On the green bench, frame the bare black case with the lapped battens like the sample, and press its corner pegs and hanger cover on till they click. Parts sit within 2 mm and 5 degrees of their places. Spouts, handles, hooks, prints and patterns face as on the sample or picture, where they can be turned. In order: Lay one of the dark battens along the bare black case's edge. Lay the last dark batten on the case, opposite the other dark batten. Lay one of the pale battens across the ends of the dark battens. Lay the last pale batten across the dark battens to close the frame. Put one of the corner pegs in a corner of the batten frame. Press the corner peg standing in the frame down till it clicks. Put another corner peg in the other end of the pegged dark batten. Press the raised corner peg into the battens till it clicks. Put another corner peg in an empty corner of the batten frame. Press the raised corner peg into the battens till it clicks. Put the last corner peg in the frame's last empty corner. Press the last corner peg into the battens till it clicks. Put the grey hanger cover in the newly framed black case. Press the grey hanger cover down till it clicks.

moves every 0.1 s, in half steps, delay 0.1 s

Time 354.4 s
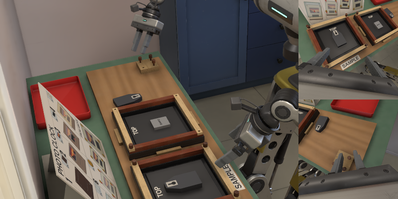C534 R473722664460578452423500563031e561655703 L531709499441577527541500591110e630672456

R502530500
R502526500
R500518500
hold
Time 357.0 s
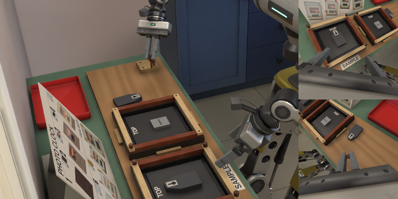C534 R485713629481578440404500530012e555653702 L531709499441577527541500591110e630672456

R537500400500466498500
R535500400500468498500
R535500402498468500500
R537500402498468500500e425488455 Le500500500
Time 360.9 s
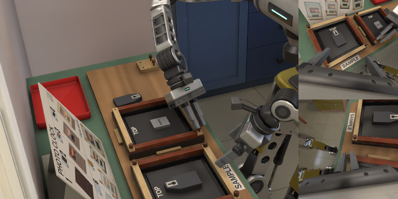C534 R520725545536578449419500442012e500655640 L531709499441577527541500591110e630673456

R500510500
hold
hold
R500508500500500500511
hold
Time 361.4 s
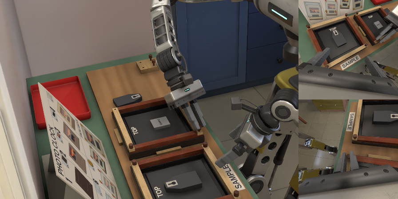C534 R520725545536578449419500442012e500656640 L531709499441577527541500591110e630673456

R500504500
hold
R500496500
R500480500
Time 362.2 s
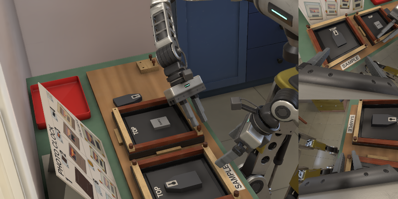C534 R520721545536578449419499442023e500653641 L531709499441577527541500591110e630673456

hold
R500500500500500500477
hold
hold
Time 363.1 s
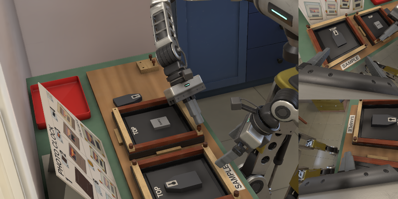C534 R520722545536578449419500442000e500654641 L531709499441577527541500591110e630673456

R500532502
R498536504
R498544504
R498548504
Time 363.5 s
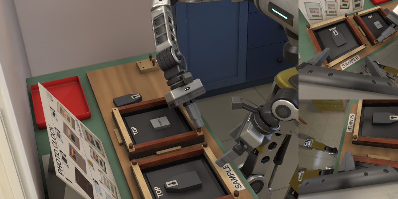C534 R520725545536577447419498442000e500656641 L532709499441576527541500591110e630673456

hold
R496502498502500500510
R496502498502500500505
hold
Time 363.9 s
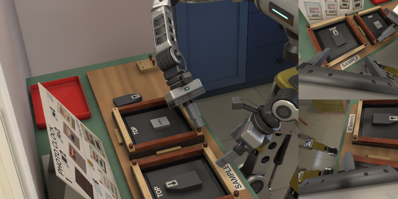C534 R520724545537576447419499442000e500657642 L532709499441577527541500591110e630673456

hold
hold
R498494500
R498482502
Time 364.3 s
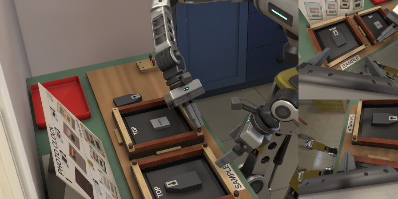C534 R519724545537576447419499442000e500657641 L531709499441577527541500591110e630673456

R496468514500504500500
R492462530500510500531
R483470556500520500500
R477484578500528500500e529472590
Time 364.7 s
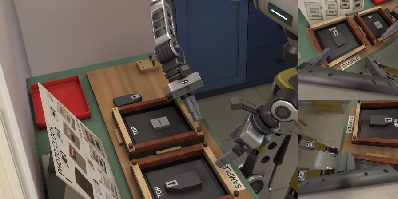C534 R518719548535576446417499445007e501653646 L531709499441577527541500591110e630673456

R473496592500532500500e539476597
R471502596502532500500e551492603 L500500500
R469504600502534500500e561496599
R469504600502534498500
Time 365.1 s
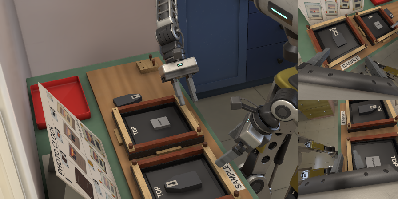C534 R512716567521577439406498466031e509649667 L531709499441576527541500591110e630673456

R469500600502534498500
R471504600502534500500
R469504600502532500500
R469504602502532498500
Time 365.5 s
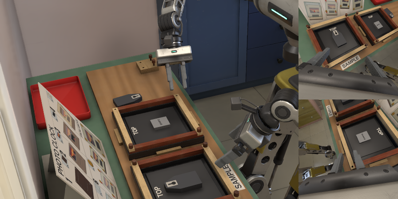C534 R505717592503577436400499495031e532651692 L531709499441577527541500591110e630673456

R469504602502534500500
R469504602502534500500
R469504602502534500500
R469502602502534500500e586518523
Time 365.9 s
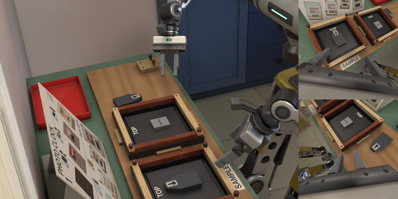C534 R499718612489578438401500517031e548654700 L531709499441577527541500591110e630673456

R469502604502534500500e578520515
R469504604500534500500e568516509
R471504604500534500500e558510505
R471504600502534500500e548508503
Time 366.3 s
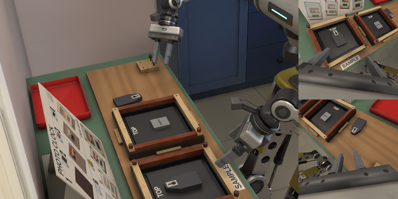C534 R492718635473578443409500542031e566658703 L531709499441577527541500591110e630673456

R475508586502528498500e530508500
R479512570502522500500
R485514544502514500500
R494512520500508500500
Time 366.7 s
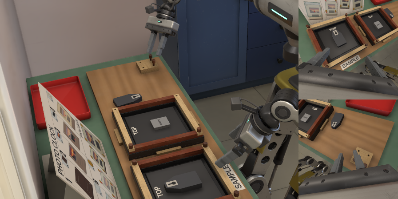C534 R486720654462579451421500561031e574659704 L531709499441577527541500591110e630673456

R498510506
hold
R500502500
R500502498
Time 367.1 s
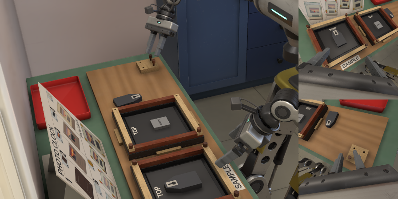C534 R486722657461578452423500564031e574659704 L531709499441577527541500591110e630673456

hold
hold
hold
R500506500
R500514500502500500500
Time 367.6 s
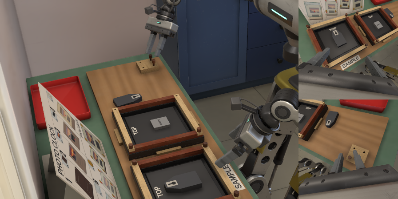C534 R486723657460578452423500563031e573659704 L531709499441577527541500591110e630673456

R500524500
R500530500
R500526500
R500516500
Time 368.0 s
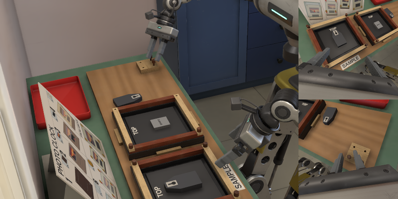C534 R486728657461579453423499563031e572659704 L531709499441577527541500591110e630673456

R500508500
hold
hold
R500500500500500500469
hold
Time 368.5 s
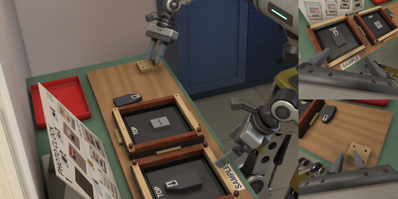C534 R486729657460579453423499563031e571659704 L531709499441577527541500591110e630673456

hold
hold
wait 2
R500494500
R500484500
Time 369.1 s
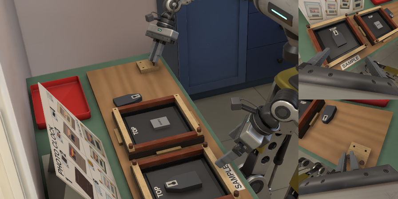C534 R486729657460579453423499563012e571659704 L531709499441577527541500591110e630673456

R500466500
R500450498e518502500
R496440488500496498500e508504500
R488440476500494500500
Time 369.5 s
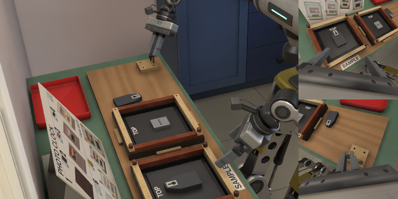C534 R486720656461579453423499563012e573659704 L531709499441577527541500591110e630673456

R477458452500490500500
R467478430500486500500
R459492413500482500500
R457498407500480500500
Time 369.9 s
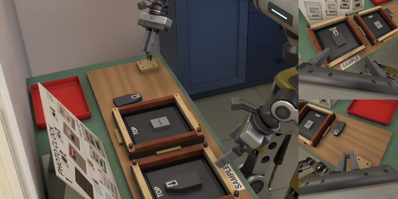C534 R480712644465579450417499556012e565657703 L531709499441577527541500591110e630673456

R455500405500480500500
R455500405500480500500
R457500405498478500500
R457498405498480502500
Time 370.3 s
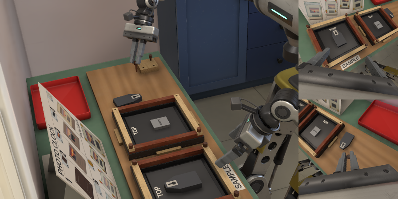C534 R470713623474579445409500542012e542652697 L531709499441577527541500591110e630673456

R455498405500480502500
R455500405500480500500e413480427
R457500407500480500500e421484423
R459500411500482502500e433500425
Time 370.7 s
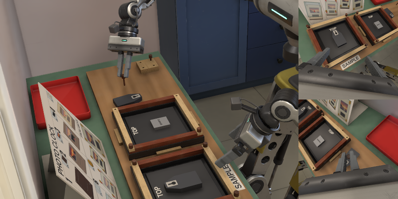C534 R460713602483579441404500527012e522649684 L531709499441577527541500591110e630673456

R467508428500484500500e449512435
R475516448500488500500e463510446
R486518472
R494514490
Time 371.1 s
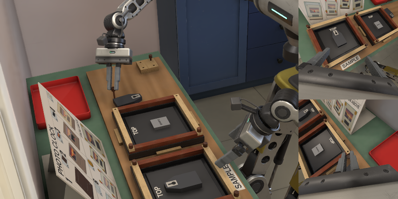C534 R453715588490579440401500516012e510650669 L531709499442577527541500591110e630673456

R498508500
R500504500
hold
R500500500500498500500
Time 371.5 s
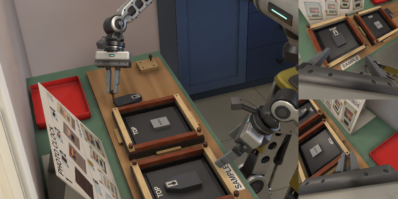C534 R453717587490579440401500517012e509651667 L531709499441577527541500591110e630673456

hold
hold
hold
R502502494
R502502488
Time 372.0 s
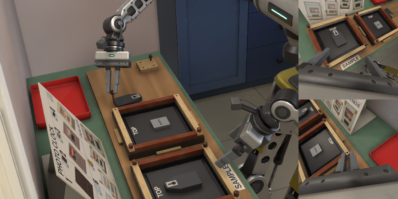C534 R453717587490579440401500516012e509651667 L531709499441577527541500591110e630673456

R504504480
R504506474500500502500
R502508478
R502510486
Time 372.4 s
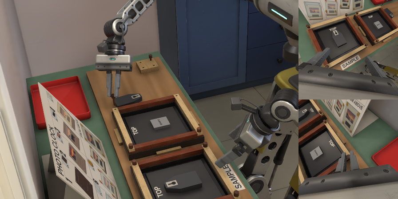C534 R454718582490579440401499516012e508651665 L531709499441577527541500591110e630673456

R502512492
R500514498
R498518500
R500520500
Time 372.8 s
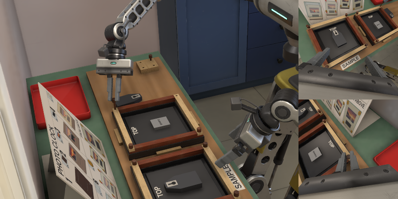C534 R454721581489579440401499516012e507653663 L531709499441577527541500591110e630673456

R500524500
R500524500
R498522500
R498516500
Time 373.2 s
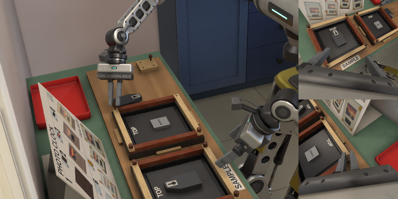C534 R454725581490579439401499516012e507655662 L531709499441577527541500591110e630673456

R498514500
hold
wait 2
R500512500500500500511
hold
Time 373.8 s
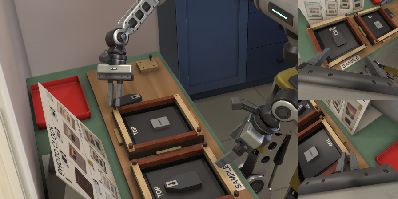C534 R454725581490579439401499516012e506655662 L531709499441576527541500591110e630673456

R498508500
hold
R500488500
R500470500
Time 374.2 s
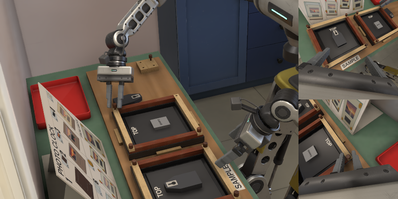C534 R454726581490579439401499516023e506656662 L531709499441577527541500591110e630673456

R500464500
R500478500
hold
R500500500
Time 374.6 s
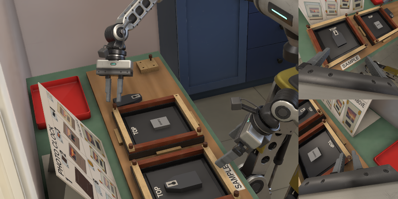C534 R454721581490579439401499516023e507653663 L531709499441577527541500591110e630673456

R500500500500500500477
hold
hold
hold
R500502500
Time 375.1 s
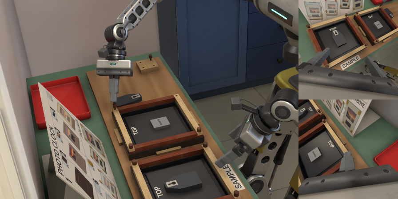C534 R454721581490579439401499516000e507653663 L531709499441577527541500591110e630673456

R500516500
R500528500
R500530502
R502540504
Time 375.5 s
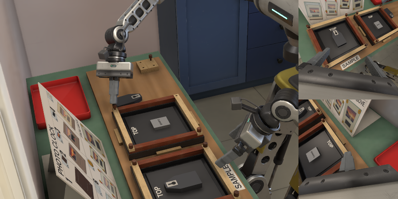C534 R454723581489578439401499516000e507654663 L531709499441576527541500591110e630673456

R502542502
R502544504
R502546504
hold
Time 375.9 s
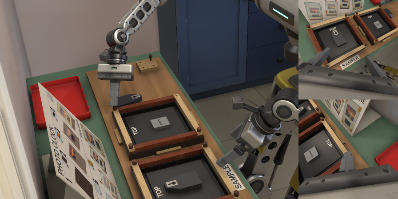C534 R454725581488577437401498516000e507656663 L532709499441576527541500591110e630673456

R502536504
R502524502
R502514502
R502508500
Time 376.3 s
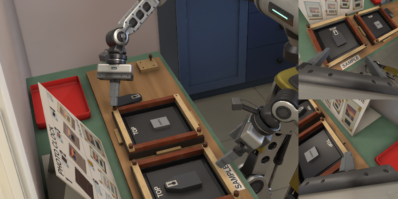C534 R454725581489578438401499516000e507656663 L531709499441576527541500591110e630673456

hold
hold
hold
R500498500e500488500
R502486504
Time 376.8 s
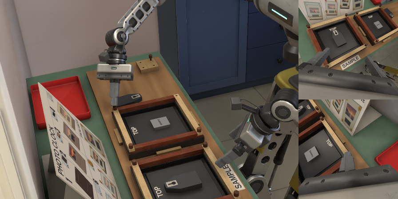C534 R454725581489578439401499516000e507656663 L531709499441577527541500591110e630673456

R506468514502502500500
R512460530500504500531
R517472554500504500500
R525486576500506500500
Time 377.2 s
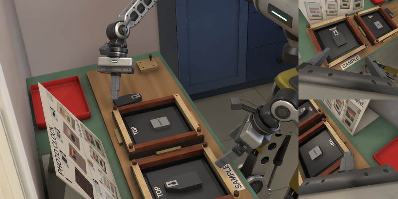C534 R456718586488579439402499518015e511651670 L531709499441577527541500591110e630674456

R529496588500508500500
R533500594500508500500
R533504596500508500500
R533504598500508500500e569502561
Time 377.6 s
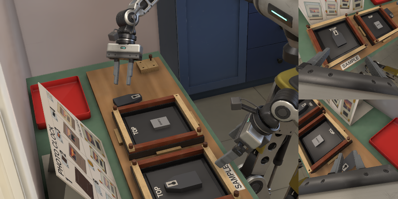C534 R462717603485579440403499523031e520651682 L531709499441577527541500591110e630674456

R533502598500508498500
R533502596500508498500
R533504596500508500500
R533504596500508500500
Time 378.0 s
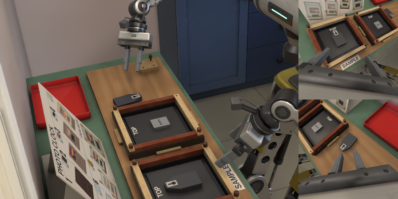C534 R469718625481579441404499529031e537652694 L531709499441577527541500591110e630673456

R533504596500508498500
R533504596500508498500
R533504596500508500500e574512519
R531504594500508500500e568512515
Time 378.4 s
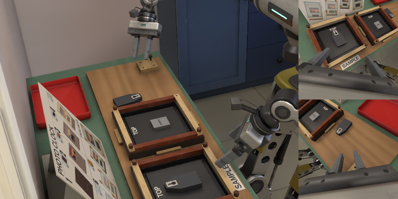C534 R477718649477579443407499536031e557655702 L531709499441577527541500591110e630673456

R527508580500508500500e552508509
R521514564500506498500e534504504
R511514540e518502502
R506514518502502500500e506504500
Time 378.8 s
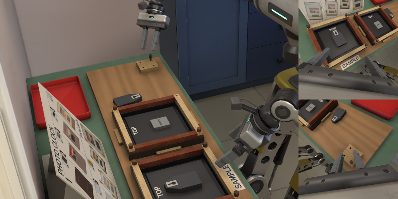C534 R482720664474578443409500541031e565656703 L531709499441577527541500591110e630673456

R502510506
R500504502500500500500
R500504500
hold
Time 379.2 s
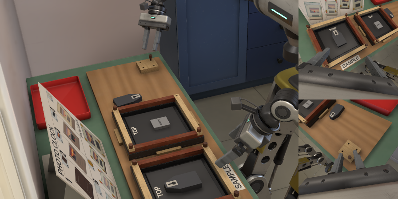C534 R483722667474579444409499541031e566656704 L531709499441577527541500591110e630673456

hold
hold
hold
R500506500
R500514500
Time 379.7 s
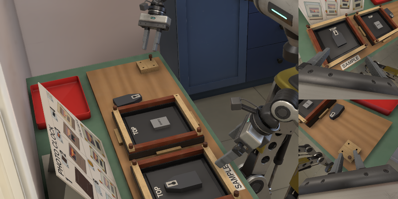C534 R483722667474579444409500541031e566656704 L531709499441577527541500591110e630673456

R500524500
R500530500
R500524500
R500516500
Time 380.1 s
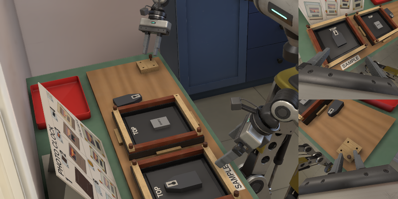C534 R483728667474579444409500541031e564656703 L531709499441577527541500591110e630673456

R500508500
hold
hold
R500500500500500500469
hold
